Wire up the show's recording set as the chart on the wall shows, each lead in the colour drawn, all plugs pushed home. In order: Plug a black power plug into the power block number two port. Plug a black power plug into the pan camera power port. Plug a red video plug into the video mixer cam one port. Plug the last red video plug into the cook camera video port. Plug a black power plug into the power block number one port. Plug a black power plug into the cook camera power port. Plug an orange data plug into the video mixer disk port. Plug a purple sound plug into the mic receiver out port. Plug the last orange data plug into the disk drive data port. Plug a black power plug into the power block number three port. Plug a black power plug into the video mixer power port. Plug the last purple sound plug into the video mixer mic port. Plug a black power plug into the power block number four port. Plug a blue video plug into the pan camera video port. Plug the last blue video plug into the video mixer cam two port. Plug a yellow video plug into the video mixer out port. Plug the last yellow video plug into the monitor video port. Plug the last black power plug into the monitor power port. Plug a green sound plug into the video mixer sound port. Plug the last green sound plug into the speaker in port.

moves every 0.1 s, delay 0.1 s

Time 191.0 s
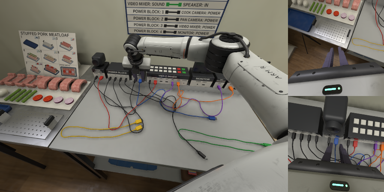C545 R501605386506592539599500484028e561536323 L387588287482587547593500536020e375538184 E478545

R537495474500521500500e526490499
R548502472499526500500
R553505470499530500500
R554506469499531499500
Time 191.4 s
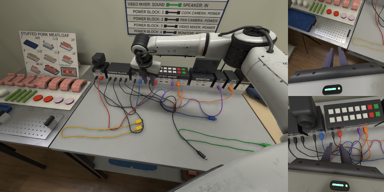C545 R518603374518592535588501453031e573532322 L387589287482587547593500536020e375538184 E478545

R553505470499531499500
R553505469499531499500
R553506468499531500500
R553506468498531500500
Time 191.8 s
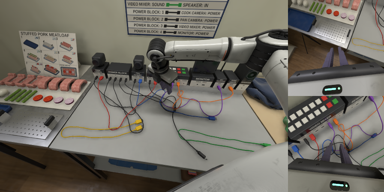C545 R541605360532592524558501418031e588533319 L387589287482587547593500536020e375538184 E478545

R553506468498531499500e534501485
R552505468499530499500
R551505468499530499500
R550507468499529499500
